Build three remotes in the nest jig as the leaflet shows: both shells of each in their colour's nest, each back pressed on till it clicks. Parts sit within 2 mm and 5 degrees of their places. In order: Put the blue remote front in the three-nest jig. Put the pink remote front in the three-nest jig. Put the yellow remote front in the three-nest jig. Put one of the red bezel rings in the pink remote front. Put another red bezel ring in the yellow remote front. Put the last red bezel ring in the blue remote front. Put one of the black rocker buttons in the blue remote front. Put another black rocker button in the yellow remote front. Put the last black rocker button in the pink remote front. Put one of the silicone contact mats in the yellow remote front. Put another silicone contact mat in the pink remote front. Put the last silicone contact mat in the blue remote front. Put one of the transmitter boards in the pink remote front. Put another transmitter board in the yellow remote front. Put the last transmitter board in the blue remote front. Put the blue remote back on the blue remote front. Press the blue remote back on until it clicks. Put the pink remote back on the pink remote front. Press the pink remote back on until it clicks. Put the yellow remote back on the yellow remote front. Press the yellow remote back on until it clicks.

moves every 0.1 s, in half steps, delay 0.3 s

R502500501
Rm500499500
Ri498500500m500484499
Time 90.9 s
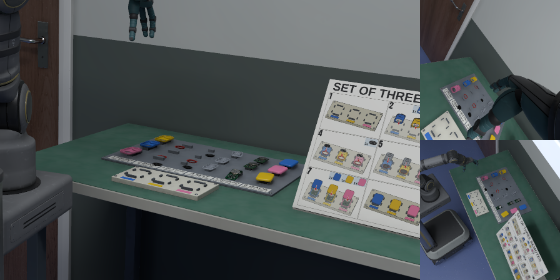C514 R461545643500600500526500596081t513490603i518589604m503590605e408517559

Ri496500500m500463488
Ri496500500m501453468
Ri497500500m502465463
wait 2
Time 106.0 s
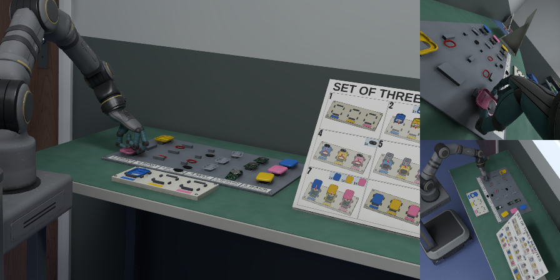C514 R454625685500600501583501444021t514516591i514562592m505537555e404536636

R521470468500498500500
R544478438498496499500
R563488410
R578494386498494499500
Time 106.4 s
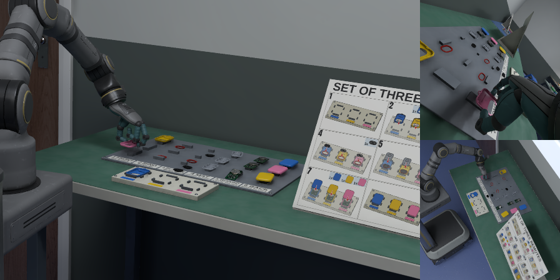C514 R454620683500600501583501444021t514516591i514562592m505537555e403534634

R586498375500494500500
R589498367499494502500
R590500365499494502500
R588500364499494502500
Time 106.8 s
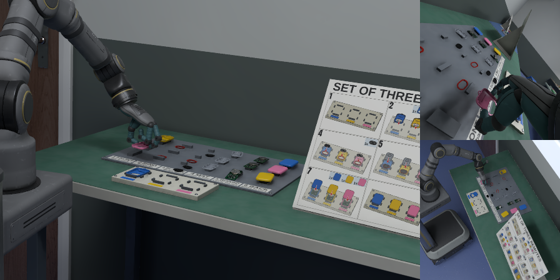C514 R462619672500600501584500446021t514516591i514562592m505537555e405528628

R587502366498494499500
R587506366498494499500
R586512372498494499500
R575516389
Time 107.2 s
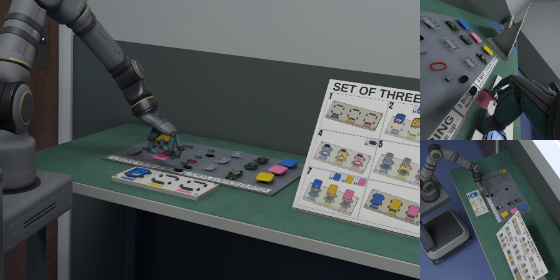C514 R477618651500600501586501449021t514516591i514562592m505537555e409522619

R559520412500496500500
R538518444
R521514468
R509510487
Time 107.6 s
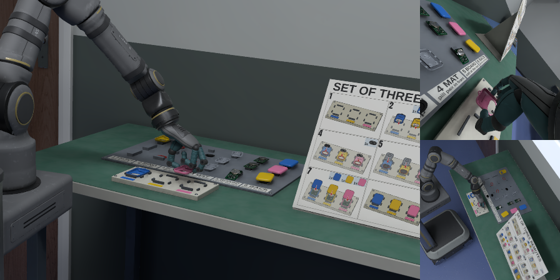C514 R491620631500600500588500452021t514516591i514562592m505537555e414521615

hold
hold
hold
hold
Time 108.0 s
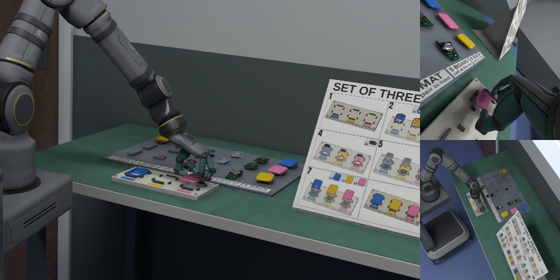C514 R495623623500600500588500453021t514516591i514562592m505537555e417522615

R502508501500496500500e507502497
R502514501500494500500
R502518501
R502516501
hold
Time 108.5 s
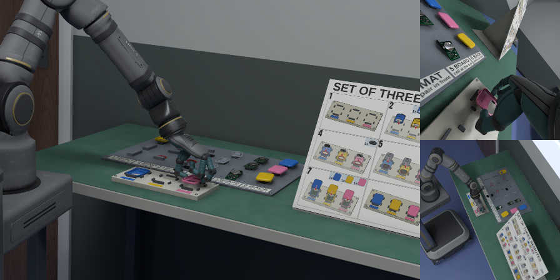C514 R495624623500600500588500453021t514516591i514562592m505537555e418522615

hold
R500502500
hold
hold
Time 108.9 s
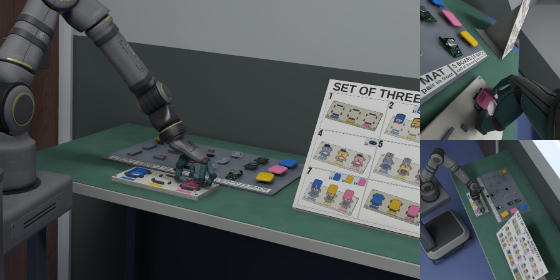C514 R496626623500600500589500455021t514516591i514562592m505537555e419523616

hold
Rt499501500i500497499
Rt500499500i500499500
Ri500501500
Rt500498500i500502500
Rt499498500i500503500
Rt499497500i500503500
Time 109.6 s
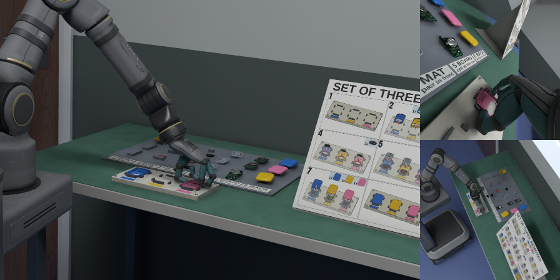C514 R496626623500600500589500455022t514515591i514562592m505537555e419523616

Rt499495501i499507500m500500503
Rt500497500i499507500m500500505
Rt500498500i499506500m500500505
Rt499499500i499501500m500500504
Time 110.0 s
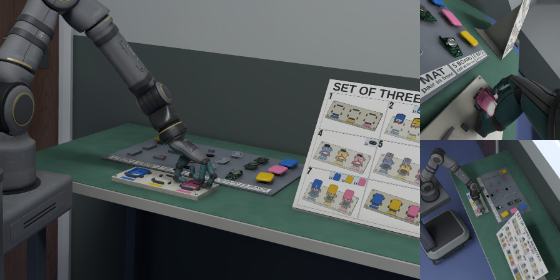C514 R496626623500600500589500455026t513512591i514564592m505537555e419523616

R500496500t499499500
R500488500m500500502
R500484500i500499500
R500482500
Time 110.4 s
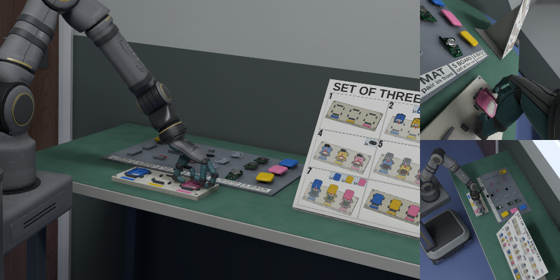C514 R496626623500600500589500455032t513510591i513571591m505537561e419523616

R502486501t501500500
hold
hold
hold
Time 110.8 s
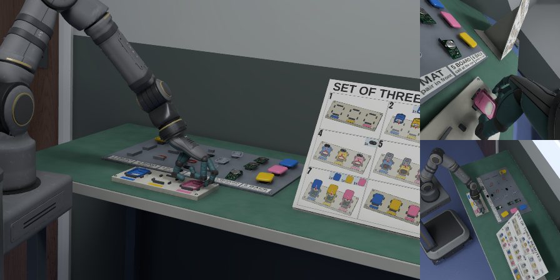C514 R496624623500600500589500455032t512509591i513570592m505537562e418522615

hold
R500490500
R500480500
R500474500
R500474500
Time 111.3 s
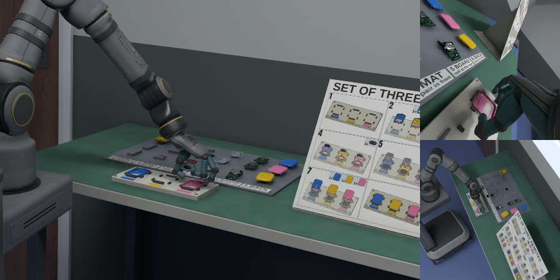C514 R496623623500600500589500455032t513509591i513570592m505537562e418521614

R500480500
R500484500
hold
hold
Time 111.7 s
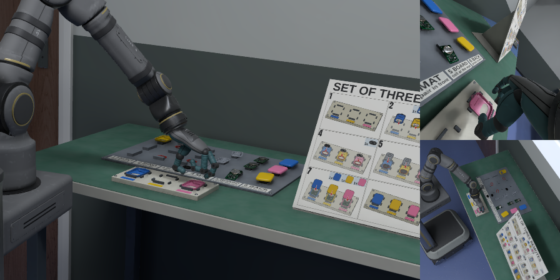C514 R496620623500600500589500455032t513509591i513570592m505537562e417520612

hold
hold
B501501499
B505506489
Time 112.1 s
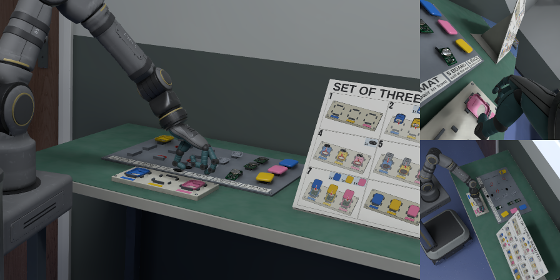C514 R496618623500600500589500455032t513509591i513570592m505537562e416519611

B513516472
B521526456
B526531446
B527531445
R502500501 B523527452
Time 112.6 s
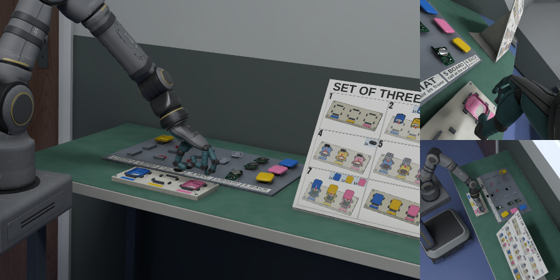C514 R496618622500600500587500451032t513509591i513570592m505537562e416519613

B515519467
hold
hold
R503500499 B500500500
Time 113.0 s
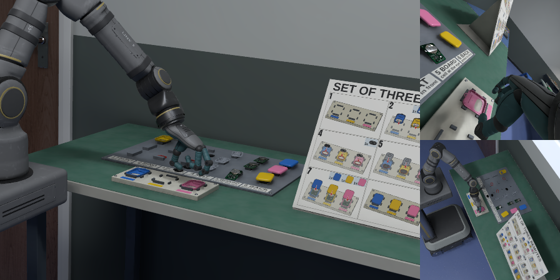C514 R493618621500600500579500439032t513509591i513570592m505537562e413519623

R498500510
R494500526
R490500558500496500500
R486500596
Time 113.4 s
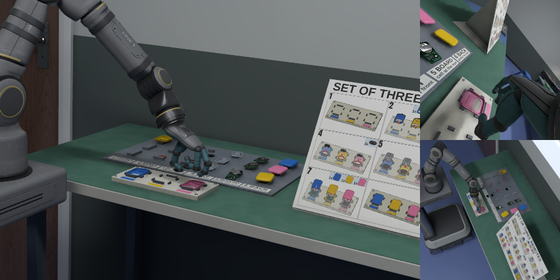C514 R493618620500600500577500437032t513509591i513570592m505537562e413519625

R480502629500494500500
R476502650500492500500
R474502661500492500500
R472502665500492500500
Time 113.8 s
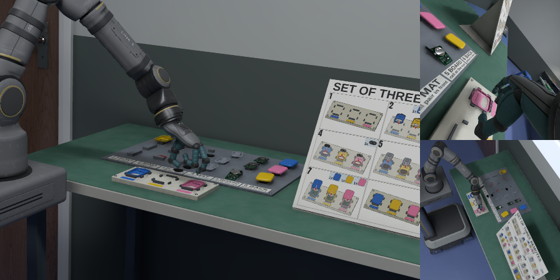C514 R491618628500600500578500437032t513509591i513570592m505537562e412520627

R472502667499492502500
R472502667499492502500
R472504667500490500500
R472504667502490501500
